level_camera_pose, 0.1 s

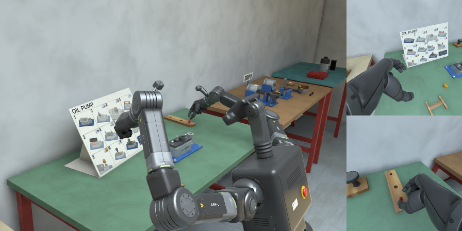R 132 657 1886, -50 86 -8, -17 0 99, 16, tips 15 25 124, 15 68 125, 7 44 75, -10 41 66, -22 39 60. L -103 454 1079, 22 87 45, 90 -1 -44, 70, tips 15 -4 125, 24 -89 126, 6 -89 126, -10 -40 66, -22 -39 60. Base. Camera 714, 2 33 94, 100 -5 0
R533664721450586492483500599016t500500500i500500500m500500500r500500500l500500500 L474614520522587545590499456070t500500500i500500500m500500500r500500500l500500500 B500500500

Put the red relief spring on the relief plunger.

R533668721451587492483500599016i499500500 Lt500501500l501499500
